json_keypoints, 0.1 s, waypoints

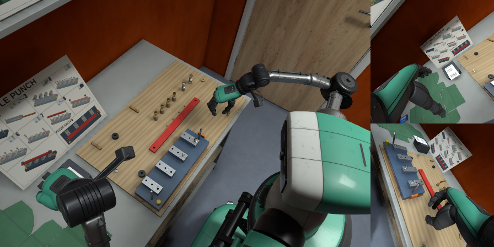R 404 -244 978, 1 1 -100, 81 59 2, 23, tips 15 28 124, 24 66 125, 6 66 125, -10 40 66, -21 39 60. L 491 338 1221, 0 0 -100, -100 0 0, 96, tips 15 12 123, 21 -106 124, 4 -106 125, -13 -107 122, -28 -104 102. Base. Camera 228 394 1813, 25 -50 -83, -83 -55 8
{"right": {"points": [402.2, -245.2, 1097.6, 386.2, -256.5, 977.3, 420.9, -231.3, 977.9], "thumb": [14.9, 27.9, 124.3], "index": [24.0, 65.8, 125.0], "middle": [6.4, 65.8, 125.2], "ring": [-9.7, 40.4, 66.3], "little": [-21.4, 39.1, 59.7]}, "left": {"points": [491.1, 338.3, 1340.9, 433.1, 338.2, 1220.9, 549.1, 338.0, 1220.9], "thumb": [15.1, 12.0, 123.1], "index": [21.1, -105.7, 124.2], "middle": [4.0, -106.2, 125.3], "ring": [-12.5, -106.9, 121.5], "little": [-28.1, -104.4, 102.2]}, "base": [0.0, 0.0, 0.000]}

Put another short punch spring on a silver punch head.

{"right": {"points": [390.2, -325.9, 1066.8, 373.6, -336.4, 946.5, 410.3, -314.3, 947.2], "thumb": [15.0, 27.9, 124.3], "index": [24.0, 66.5, 125.9], "ring": [-9.7, 40.6, 66.3], "little": [-21.2, 39.0, 59.8]}, "left": {"points": [491.2, 338.8, 1341.1, 433.1, 338.8, 1221.2, 549.1, 338.8, 1221.1]}, "base": [0.6, 0.8, 0.001]}
